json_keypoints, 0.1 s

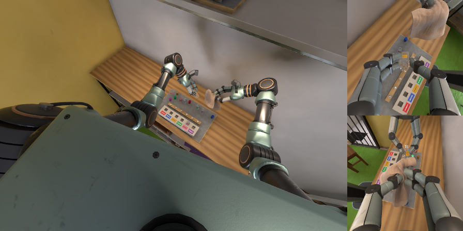R 578 -54 287, 0 77 -63, 100 2 2, 0, tips 0 -12 144, 12 5 146, -12 4 146. L 582 72 247, 0 -61 -79, -94 -26 20, 14, tips 0 15 145, 12 -15 146, -12 -17 146. Base. Head 22 64. Camera 110 23 865, 40 16 -90, 37 -93 0
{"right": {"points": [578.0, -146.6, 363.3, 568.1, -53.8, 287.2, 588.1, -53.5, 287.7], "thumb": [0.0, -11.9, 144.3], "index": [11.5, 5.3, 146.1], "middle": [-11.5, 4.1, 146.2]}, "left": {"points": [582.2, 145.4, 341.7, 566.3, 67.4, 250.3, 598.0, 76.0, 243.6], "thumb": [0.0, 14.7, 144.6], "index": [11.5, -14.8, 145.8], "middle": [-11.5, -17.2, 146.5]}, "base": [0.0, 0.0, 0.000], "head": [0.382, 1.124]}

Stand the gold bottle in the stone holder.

{"right": {"points": [558.9, -159.4, 357.0, 548.4, -79.8, 267.3, 568.4, -76.4, 270.3], "thumb": [0.0, 16.4, 127.3], "index": [11.5, -16.8, 133.8], "middle": [-11.5, -18.3, 132.6]}, "left": {"points": [581.9, 145.0, 342.0, 572.5, 68.7, 249.3, 591.4, 73.9, 245.3], "thumb": [0.0, -4.9, 135.0], "index": [11.5, -0.8, 139.9], "middle": [-11.5, 0.0, 139.5]}, "head": [0.381, 1.124]}
